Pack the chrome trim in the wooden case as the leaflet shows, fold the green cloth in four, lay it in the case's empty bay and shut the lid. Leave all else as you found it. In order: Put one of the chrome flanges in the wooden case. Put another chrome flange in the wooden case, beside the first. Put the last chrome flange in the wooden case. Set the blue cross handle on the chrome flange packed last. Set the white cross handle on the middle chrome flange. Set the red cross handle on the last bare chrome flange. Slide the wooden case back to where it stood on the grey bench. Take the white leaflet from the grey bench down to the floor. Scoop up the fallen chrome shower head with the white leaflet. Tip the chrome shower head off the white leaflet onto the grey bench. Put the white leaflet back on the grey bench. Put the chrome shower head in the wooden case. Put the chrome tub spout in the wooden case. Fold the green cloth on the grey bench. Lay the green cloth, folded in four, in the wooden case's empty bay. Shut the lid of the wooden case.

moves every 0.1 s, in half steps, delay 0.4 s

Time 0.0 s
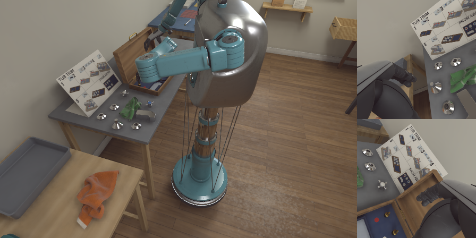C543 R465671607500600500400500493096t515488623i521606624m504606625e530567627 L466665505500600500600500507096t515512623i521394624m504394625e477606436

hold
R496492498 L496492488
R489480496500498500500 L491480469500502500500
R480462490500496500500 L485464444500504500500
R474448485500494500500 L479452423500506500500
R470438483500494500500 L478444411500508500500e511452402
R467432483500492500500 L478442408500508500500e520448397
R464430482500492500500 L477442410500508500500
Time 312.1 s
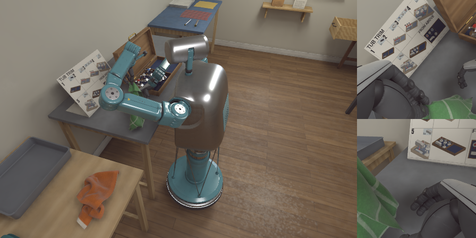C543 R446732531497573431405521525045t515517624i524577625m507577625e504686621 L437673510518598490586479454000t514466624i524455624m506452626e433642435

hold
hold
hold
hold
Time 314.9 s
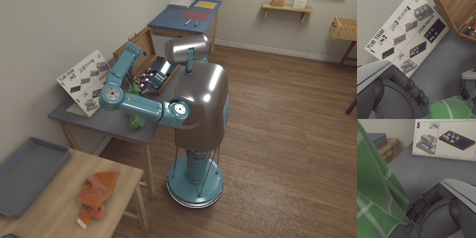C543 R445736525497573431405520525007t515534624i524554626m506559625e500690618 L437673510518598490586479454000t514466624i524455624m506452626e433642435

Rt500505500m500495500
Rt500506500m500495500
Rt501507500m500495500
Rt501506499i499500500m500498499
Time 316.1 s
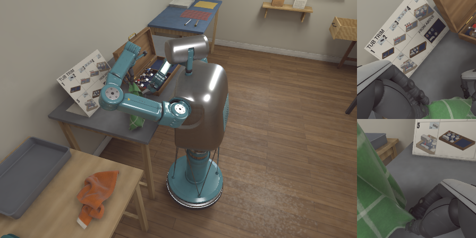C543 R445736525497573431405520525000t514540625i524549625m508550626e500690618 L437673510518598490586479454000t514466624i524455624m506452626e433642435

R525428539514498495500 L515498484499496498500
R531422541518496491500 L517498480499494498500e507490482
R537422542523494490500 L518496477500494497500e513480475
R540422543524494489500 L521494474500492497500e514480472
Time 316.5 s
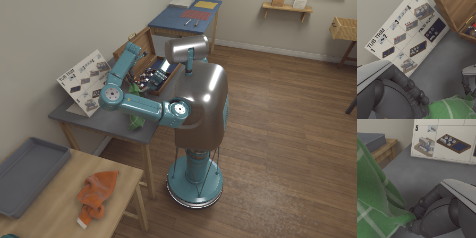C543 R447729529498576434406521526000t514540625i524549625m506550626e502683621 L438673508519598490587479456000t514466624i524455624m506452626e433641434

R539420541526494488500 L524494472498492497500
R538420537526496488500 L524492472498494497500
R535416533527496489500 L521486472499494498500
R533412527526494491500 L523482470499492498500e518480477
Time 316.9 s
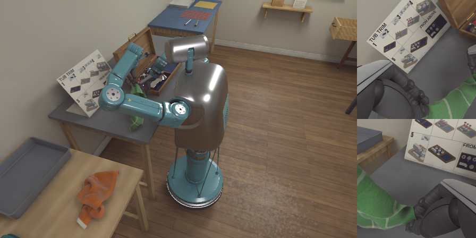C543 R455713539505584447406522527000t514540625i524549625m506550626e508667624 L442672503521597491589477460000t514466624i524455624m506452626e436638429

R532410519524494489500 L523482475499492498500e524470472
R530408513524496489500 L520482477499494498500e521476474
R527406509526496491500 L519484478500496497500
R526408508526496491500e496430465 L516486481499496498500
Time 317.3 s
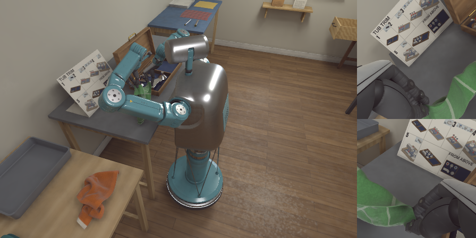C543 R463696546513592463407524528000t514540625i524549625m506550626e511654624 L447670497523597491590476464000t514466624i524455624m506452626e438636425

R524412509523496490500 L514488485499496498500
R520426507518496491500 L512490489
R515446504515496494500 L508494491500498500500
R507472502 L504496495
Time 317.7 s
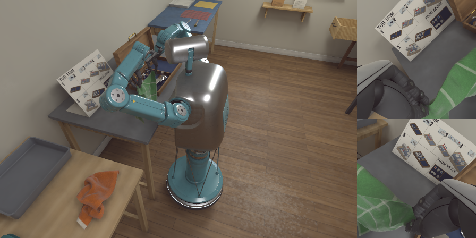C543 R469677550520596481408525530000t514540625i524549625m506550626e511640618 L451667493524597492591475468000t514466624i524455624m506452626e442632421

hold
hold
R500500500
hold
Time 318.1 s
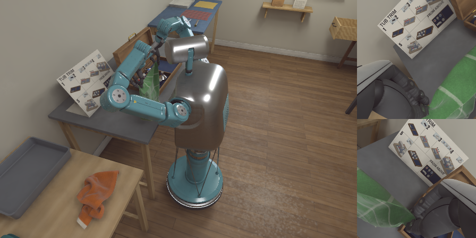C543 R473665551524597492408526530000t514540625i524549625m506550626e510633613 L453665491524597492592474469000t514466624i524455624m506452626e443631420

hold
hold
hold
hold
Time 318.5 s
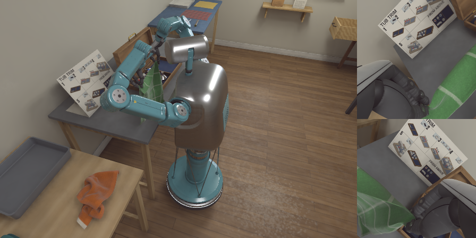C543 R473665551524597492408526530000t514540625i524549625m506550626e510633613 L453665491524597492592474470000t514466624i524455624m506452626e443631420

hold
hold
hold
hold
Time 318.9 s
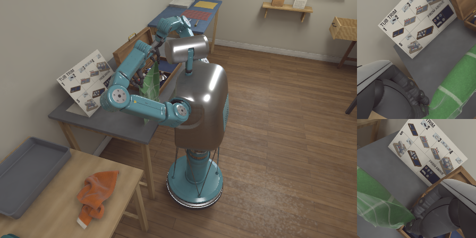C543 R473665551524597492408526530000t514540625i524549625m506550626e510633613 L453665491524597492592474470000t514466624i524455624m506452626e443631420

R490522503 L490522503
R476546508 L476546508
R461572515 L460572513
R448586517 L448584517
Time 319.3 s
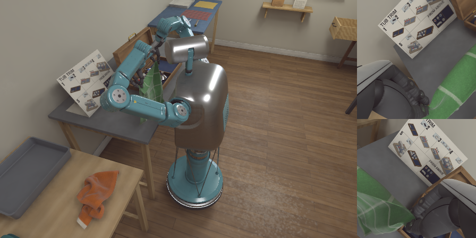C543 R473665551524597492408526530000t514540625i524549625m506550626e510633613 L453665491524597492592474470000t514466624i524455624m506452626e443631420

R437588520501500502500e477542510 L437586520501500502500
R428582524502500503500 L430582523502500503500
R424578525502500506500 L424578525502500506500e479544508
R422576526502500506500 L422578526e480542507
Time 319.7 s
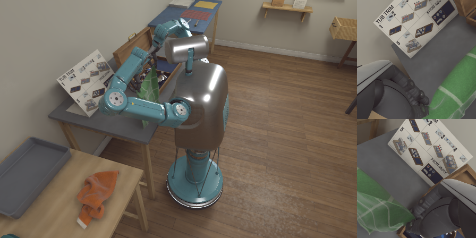C543 R465678554525597491408526530000t514540625i524549625m506550626e506640616 L445678493525597492592474470000t514466624i524455624m506452626e438639420

R421576528502500506500 L422576526502500506500e480540513
R419576526502500506500 L419576526e484544515
R421572525500500507500 L421572525502500506500
R425568524502500509500 L425568524503500508500
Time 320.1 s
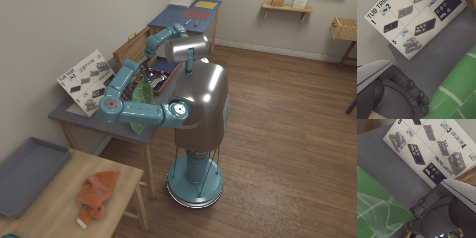C543 R450695559523597493408524531000t514540625i524549625m506550626e501649617 L430695499522597492592476469000t514466624i524455624m506452626e433649422

R427566526503500508500 L427566526504500509500
R424566525503500508500 L424566525503500508500
R424566525502500509500e472532483 L424566525503500508500
R425566524502502509500 L424564525503498508500
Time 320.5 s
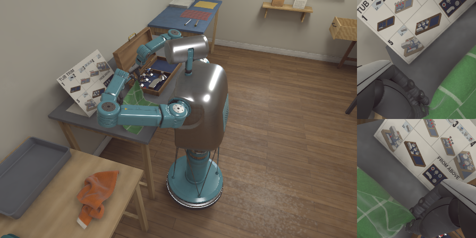C543 R433711564519598494407520531000t514540625i524549625m506550626e495658616 L414711504519598493593480469000t514466624i524455624m506452626e429658425

R427560523502502509500 L428560524503498508500e494528535
R430554523503500508500 L430554523503500508500
R434546522503500508500 L434546522503500508500
R440542520502500506500 L440540520503500508500
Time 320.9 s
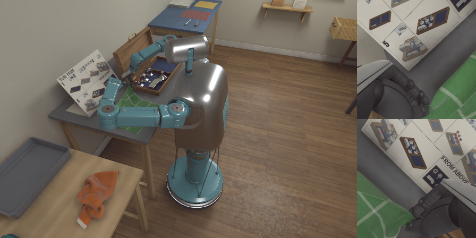C543 R418725569514599495406515532000t514540625i524549625m506550626e489665612 L398725509514599495594485469000t514466624i524455624m506452626e427666431

R442536519500500507500 L443536521
R445532517 L446534518502500506500
R454528515502500506500 L454528515
R466522511 L466522511502500503500
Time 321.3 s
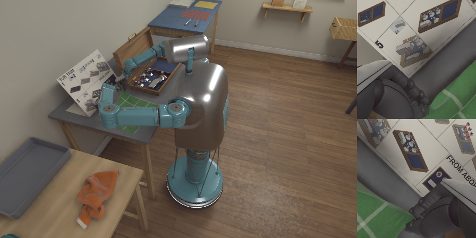C543 R404736574511599497406511532000t514540625i524549625m506550626e483672607 L384735513510599497594489469000t514466624i524455624m506452626e426672439

R482512506 L482510506502500503500
L494502502
hold
hold
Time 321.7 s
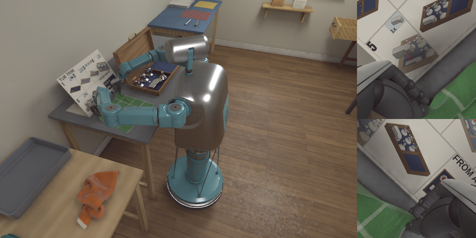C543 R394742577507600498405508532000t514540625i524549625m506550626e479677601 L374742517508600497595492469000t514466624i524455624m506452626e427677446

hold
hold
Rt502514495i498495498m499494497 L500500500t502488497i498502499m500505497
Rt502503498i500505501m500504499 Lt501496499i501491502m500495499
Rt501491499i500514500m500514499 Lt501505500i501483502m500484500
